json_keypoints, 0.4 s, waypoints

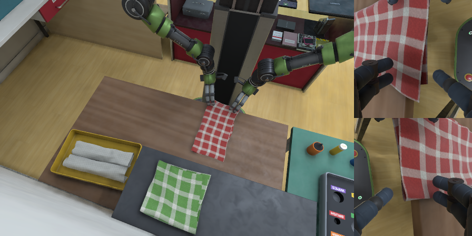R 155 -45 8, 60 31 -73, 78 -3 63, 53, tips 0 -36 145, 12 34 146, -12 34 146. L 160 67 8, 57 -37 -73, -78 4 -63, 53, tips 0 36 145, 12 -34 146, -12 -34 147. Base. Camera 762 -21 902, -45 -16 -88, -29 96 -2
{"right": {"points": [82.3, -82.3, 96.6, 126.4, -44.1, -14.4, 183.1, -46.2, 31.4], "thumb": [0.0, -35.7, 145.1], "index": [11.5, 34.2, 146.5], "middle": [-11.5, 34.3, 146.4]}, "left": {"points": [90.9, 111.6, 95.6, 131.5, 68.2, -14.8, 188.0, 65.4, 31.1], "thumb": [0.0, 35.7, 145.3], "index": [11.5, -34.4, 146.4], "middle": [-11.5, -34.2, 146.6]}, "base": [0.0, 0.0, 0.000]}

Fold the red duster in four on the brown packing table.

{"right": {"points": [100.8, -81.3, 92.6, 143.9, -42.8, -19.1, 202.4, -44.7, 28.1], "thumb": [0.0, -36.2, 145.0], "index": [11.5, 36.1, 146.5], "middle": [-11.5, 36.0, 146.4]}, "left": {"points": [109.9, 111.1, 91.7, 149.0, 67.7, -19.9, 208.4, 64.8, 28.3], "thumb": [0.0, 37.3, 145.3], "index": [11.5, -36.1, 146.4], "middle": [-11.5, -36.1, 146.6]}, "base": [0.0, 0.2, 0.000]}
